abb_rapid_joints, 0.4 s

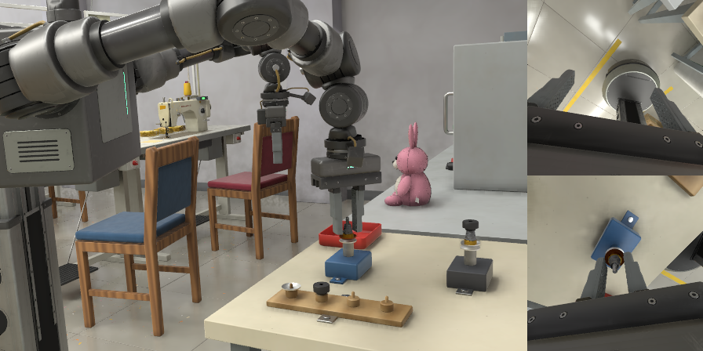R joints 106 17 -119 90 -65 16 -126, 566 -166 84, 0 0 -100, -95 -31 0, 25. L joints 109 40 -100 124 -84 13 173, 445 259 155, 0 0 -100, 0 -100 0, 110. Torso joints 677. Camera 468 -1157 351, -4 98 -17, 100 3 -5
T_ROB_R: MoveAbsJ [106.4,16.9,-119.5,90.0,-65.5,15.8,-125.8], vmax, fine, tool0;
T_ROB_R: g_MoveTo 25.4;
T_ROB_L: MoveAbsJ [108.6,40.3,-99.9,123.8,-84.0,13.0,172.9], vmax, fine, tool0;
T_ROB_L: g_MoveTo 110.0;
Set_torso [676.8];

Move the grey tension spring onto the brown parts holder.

T_ROB_R: MoveAbsJ [106.6,16.9,-119.4,90.0,-65.6,16.0,-125.8], vmax, fine, tool0;
T_ROB_R: g_MoveTo 12.2;
